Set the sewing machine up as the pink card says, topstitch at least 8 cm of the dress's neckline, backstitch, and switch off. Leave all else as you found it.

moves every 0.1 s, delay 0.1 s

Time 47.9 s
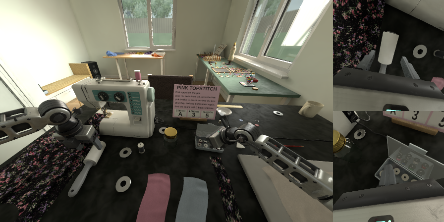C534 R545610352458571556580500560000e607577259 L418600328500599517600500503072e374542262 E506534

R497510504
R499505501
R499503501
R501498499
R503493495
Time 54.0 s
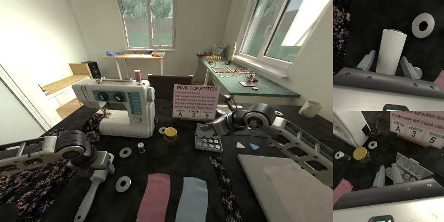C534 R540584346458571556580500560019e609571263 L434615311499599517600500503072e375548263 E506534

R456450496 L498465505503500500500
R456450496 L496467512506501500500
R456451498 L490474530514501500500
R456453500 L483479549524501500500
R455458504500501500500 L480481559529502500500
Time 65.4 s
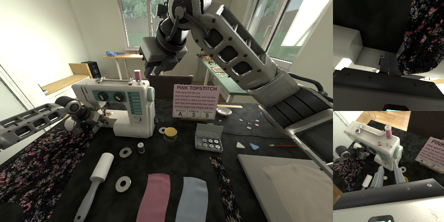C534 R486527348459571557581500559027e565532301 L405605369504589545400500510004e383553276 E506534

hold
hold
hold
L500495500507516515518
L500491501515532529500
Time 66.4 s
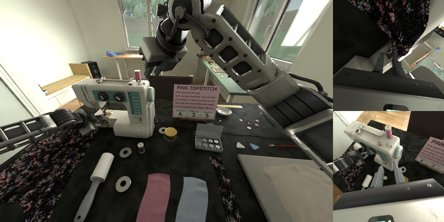C534 R486528348459571557581500559027e565532301 L406599368494568573452433558022e376549265 E506534

L504492503515534541500
L504495505514530543500
L504497507514527546500
L505501509514523548500
L504502510515520550500
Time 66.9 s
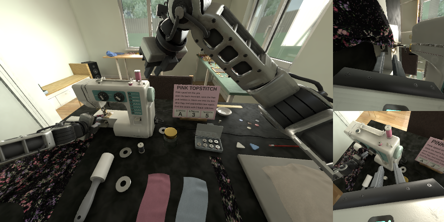C534 R486528348459571557581500559027e565532301 L409596370498543590547420538022e375548262 E506534

L505503510516519550500
L506502511516519550500e506511508
L506502511514517546500
L506503511512515539500
L504506510507509524500
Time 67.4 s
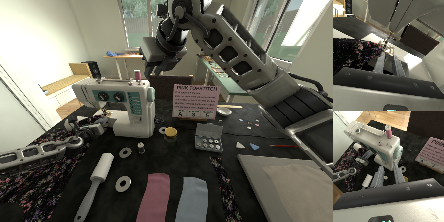C534 R486528348459571557581500559027e565532301 L411598376504517598599485498022e378554265 E506534

L503507509503504510500
L501507503
L499509496499500500500
L498512492497500500500
L499514491495500500500
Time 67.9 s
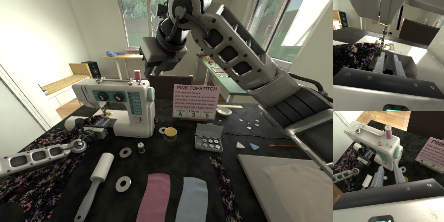C534 R486527348459571557581500559027e565532301 L412603377508514599600500492022e380558267 E506534

L499515492495500500500
L499512494
L495503496502500500500
L493493496507501499500
L494493497
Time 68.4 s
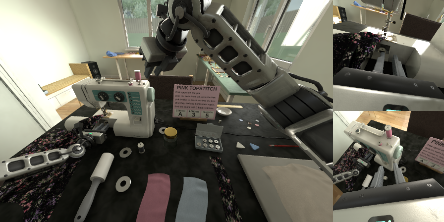C534 R486528348459571557581500559027e565532301 L411607374508517598600500491022e380558266 E506534

L498497499502501500500
hold
hold
hold
L504501506501500500500
L508502512
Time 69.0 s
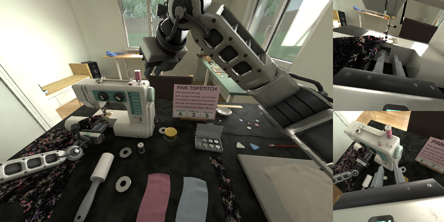C534 R486528348459571557581500559027e565532301 L410606373510513599600500490022e379558265 E506534

L507502514
L501501512
L494501507
L490500503
L487500501
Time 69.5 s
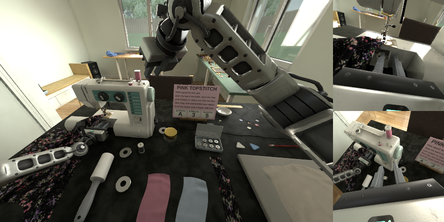C534 R486528348459571557581500559027e565532301 L411607379510512599599500490022e382561268 E506534

L488500501
L492500501
L497500501
L500500504
L501501507500499500500
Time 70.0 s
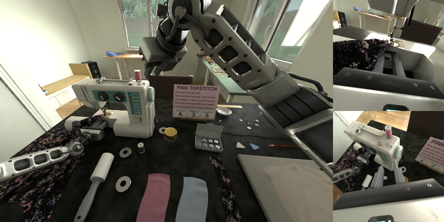C534 R486528348459571557581500559027e565532301 L406607379510512599600500490022e381561268 E506534

L501501508500497500500
L501502508500496500500
L501501507
L501502506500498500500
L500501505
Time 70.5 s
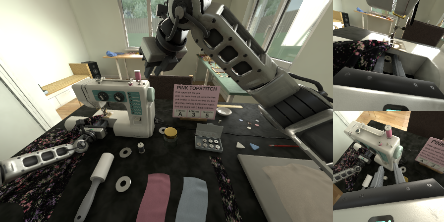C534 R486528348459571557581500559027e565532301 L407607383506512599600500494022e384563270 E506534

L501502504
hold
L500501501
hold
hold
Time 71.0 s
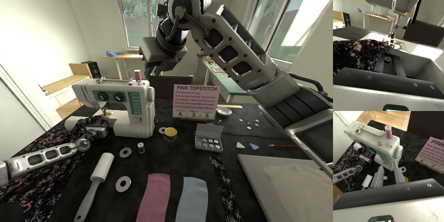C534 R486528348459571557581500559027e565532301 L407608385505512599600500495022e385564272 E506534

hold
L500500500500500500492
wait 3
L500500500500500500492
hold
hold
L500498500
L500496500
L500495500
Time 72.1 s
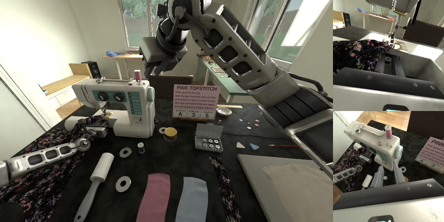C534 R486528348459571557581500559027e565532301 L407608385505513599600500495019e385564272 E506534

L500493500
L500494500
L500495500
hold
hold
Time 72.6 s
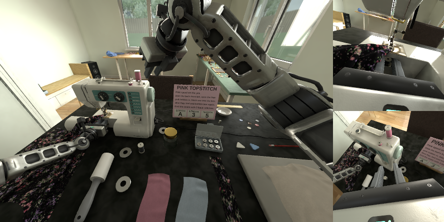C534 R486528348459571557581500559027e565532301 L407606385505513599600500495019e384563271 E506534

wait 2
L500498496
L499498492
L499498488
L499497485
L500497482
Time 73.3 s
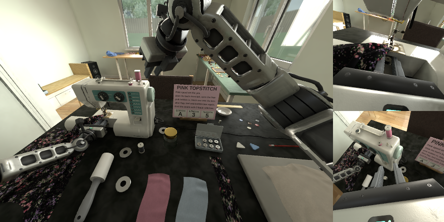C534 R486528348459571557581500559027e565532301 L407605382505513599600500495019e383562269 E506534

L501495477
L506492470
L512486466
L520473472
L528460480
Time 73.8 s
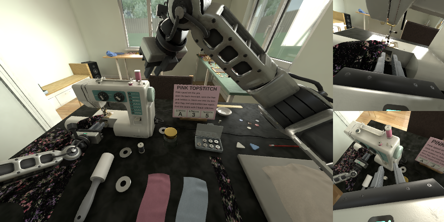C534 R486528348459571557581500559027e565532301 L409601369505512599600500495019e377555261 E506534

L533451486
L535448487
L536447488
L536447489
L536447489
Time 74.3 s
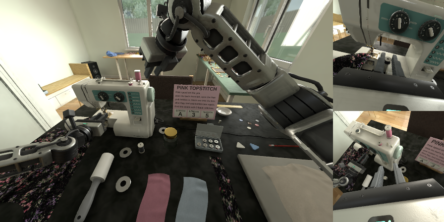C534 R486528348459571557581500559027e565532301 L426576360504513599600500495019e374546258 E506534

L536448489e504496516
L534449492
L531452497
L524462511
L516471526
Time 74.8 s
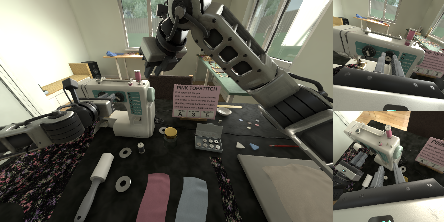C534 R486528348459571557581500559027e565532301 L444549356505512599600500495019e377545268 E506534

L509481536500500499500
L506490537
L503499530
L502506521
L500509511
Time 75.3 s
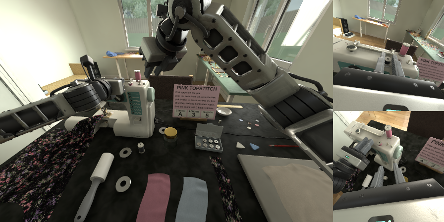C534 R486528348459571557581500559027e565532301 L449540372505513599600500495019e385547282 E506534

L500508503
hold
hold
hold
L500502500499500500510
L500502500499500500507
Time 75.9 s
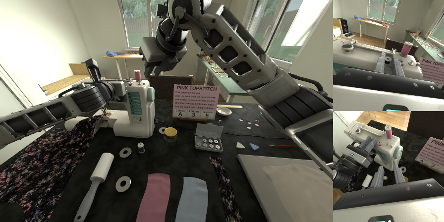C534 R486528348459571557581500559027e565532301 L449542374505512599600500495019e386549283 E506534

hold
hold
hold
hold
L500496500
L500490499
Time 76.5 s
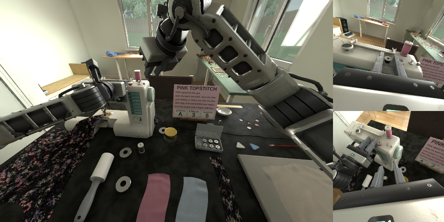C534 R486528348459571557581500559027e565532301 L449543374505513599600500495026e386549283 E506534

L506488498
L516493497
L522499497
L521503497
L514506498
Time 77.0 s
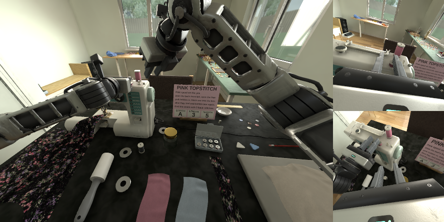C534 R486528348459571557581500559027e564532301 L456540373505513599600500495026e389549287 E506534

L506509499
L501508500
L500505500
hold
hold
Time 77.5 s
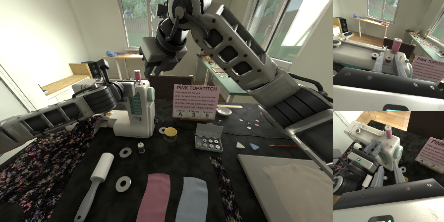C534 R486528348459571557581500559027e565532301 L458543373505513599600500495026e392551288 E506534

hold
L500499500500500500487
hold
L500500500
hold
L500500500500500500494
hold
L500496497
